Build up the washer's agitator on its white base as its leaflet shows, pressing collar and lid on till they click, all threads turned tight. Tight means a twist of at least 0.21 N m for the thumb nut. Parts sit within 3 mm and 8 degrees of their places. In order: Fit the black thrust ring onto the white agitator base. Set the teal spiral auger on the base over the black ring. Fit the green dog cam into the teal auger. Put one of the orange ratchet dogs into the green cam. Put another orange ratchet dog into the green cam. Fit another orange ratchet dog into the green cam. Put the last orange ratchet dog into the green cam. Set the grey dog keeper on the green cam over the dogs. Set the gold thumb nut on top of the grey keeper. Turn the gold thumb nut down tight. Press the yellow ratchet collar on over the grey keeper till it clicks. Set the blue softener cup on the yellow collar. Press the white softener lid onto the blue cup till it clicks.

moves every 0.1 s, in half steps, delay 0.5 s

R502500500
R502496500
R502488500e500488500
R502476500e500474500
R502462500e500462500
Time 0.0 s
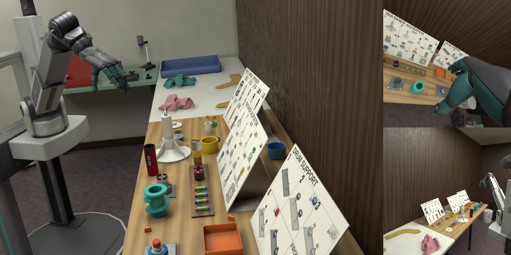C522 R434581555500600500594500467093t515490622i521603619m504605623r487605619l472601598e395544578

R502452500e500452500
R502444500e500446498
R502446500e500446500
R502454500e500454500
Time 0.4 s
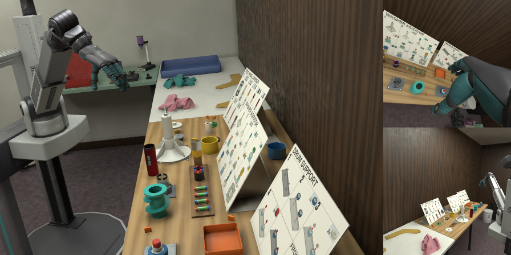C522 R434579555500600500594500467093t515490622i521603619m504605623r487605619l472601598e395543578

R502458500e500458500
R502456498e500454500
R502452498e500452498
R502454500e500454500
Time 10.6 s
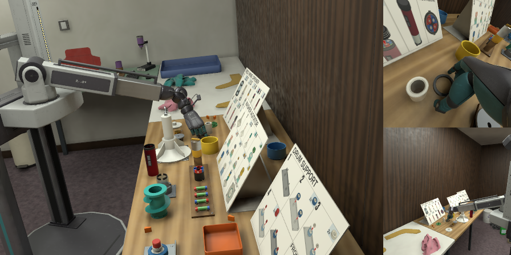C522 R500695711523596517535509407049t515501622i515594621m506536587r491531579l482532571e453637721

hold
hold
R500500498
hold
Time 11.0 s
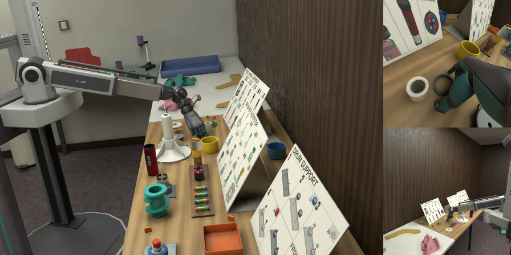C522 R500695711523596517535508407049t515501622i515594621m506536587r491531579l482532571e453637721

Ri499499500
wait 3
R502500496
Rt500502500i500501500
R502500496t500505500i500499501
Ri501498501
Rt500504500i500496501
Rt500503500i500495501
Ri500495501
Rt500502500i500495501
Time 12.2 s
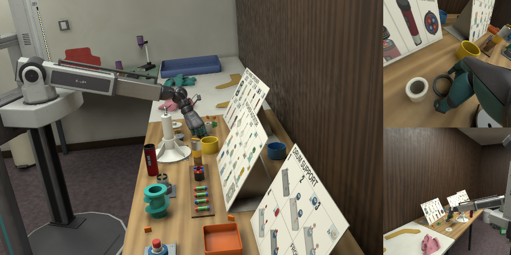C522 R500695710523596517535509407048t515501622i515593621m506536587r491531579l482532571e453637720

Ri500495501
hold
Rt500502500i500495501
Ri500494500
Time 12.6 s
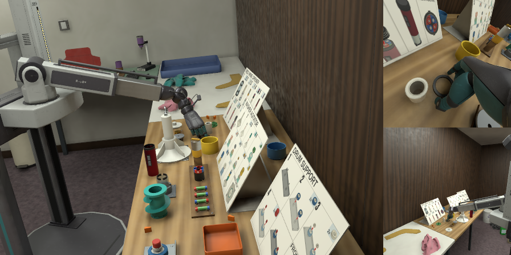C522 R500695710523596517535509407042t515506622i515591622m506536587r491531579l482532571e453637720

Rt500502500
Rt500502500i500495500
Rt500502500i500493500
Rt500502500i500491500
Rt500503500
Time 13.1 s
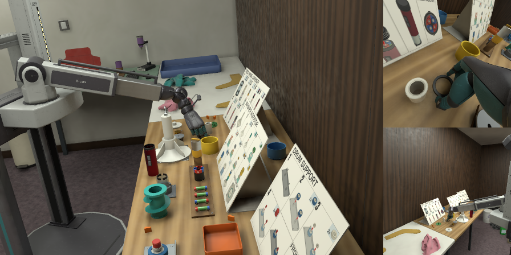C522 R500695710523596517535508407037t515509622i515585623m506536587r491531579l482532571e453637720

Ri500495500m500500499l500500499
Rt500508499i500492500m500499496r500499496l501500498
Rm500498496l501499496
Rt500508499i500490500m500498496r500499496
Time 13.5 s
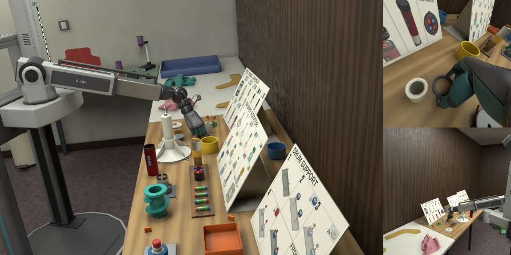C522 R500695710523596517535508407033t515511622i516581623m506536587r491531579l482532571e453637720

Rt500508499i501489499m500498496r500499496l501499496
Rt500508499i501488499m500498496r500499496l502500496
Rt500511499i501487499m500499496r500499496l502500496
R502500498i501489499m500499496r500499496l501500496
R502482498m501499496r500499496l501500496
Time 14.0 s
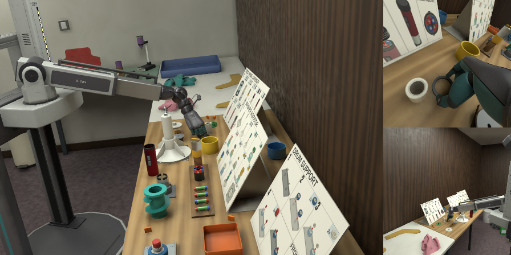C522 R500695710523596517535508407029t516513622i515579623m506535584r491531576l482531568e453637720

R502460498m501499496r500499496l500500497
R500438498m500499496r500499496l500500497
R496430494500498500500m500500497r500500496
R490424482500490500500
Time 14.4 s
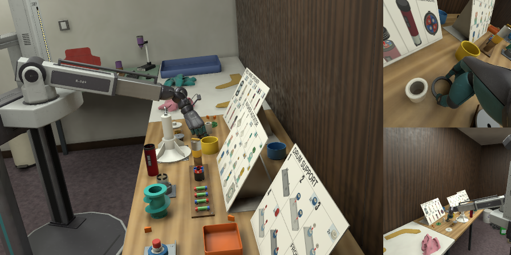C522 R500694710523596518535509407026t516514622i515576623m506533579r492530572l484531563e453637720

R482420468500478500500m500501498r500500497
R467420452502464500500
R457420439500452500500
R453420431500448498500
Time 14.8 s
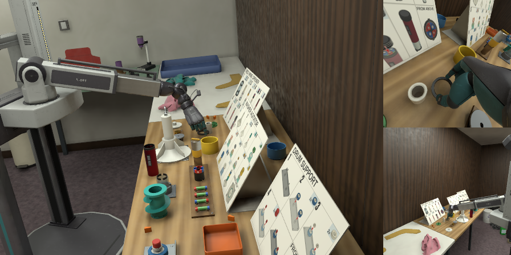C522 R500687710523596518535509407025t515513622i516575623m507532574r492528568l483531558e453630720

R453422431500448500500
R453420431500446500500t502512498i500491499m500500499r500501498
R453422431500446500500
R453422431500446500500
